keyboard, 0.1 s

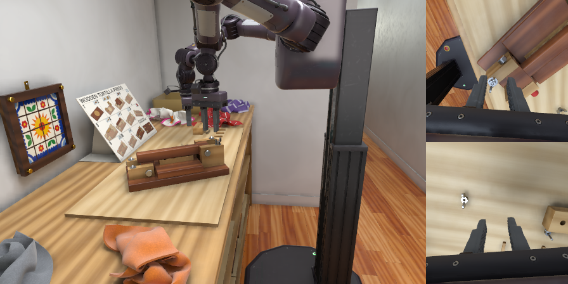R -122 350 1317, 1 100 0, -4 0 100, 32. L -19 278 968, 0 100 0, -86 0 51, 31. Base. Camera 1279, -1 32 95, 100 4 0

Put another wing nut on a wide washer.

R> a5 f10 s17 e2 L> a5 s5 q8
